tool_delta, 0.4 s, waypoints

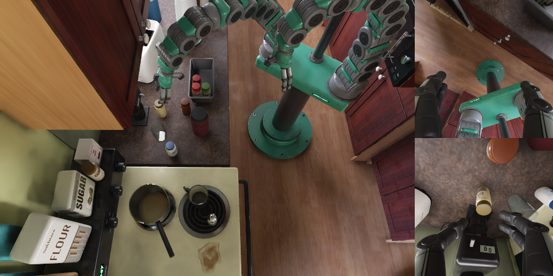R -237 978 660, -34 93 -12, 35 0 -94, 55, tips 0 -37 146, 12 35 147, -12 35 147. L 263 889 688, 0 100 0, -46 0 89, 126, tips 0 75 145, 12 -74 147, -12 -74 147. Camera 1140, -2 91 41, 100 3 0

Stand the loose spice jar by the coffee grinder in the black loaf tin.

R494504503500498501501t500500500i500501500m500501500 L500500500500500500500
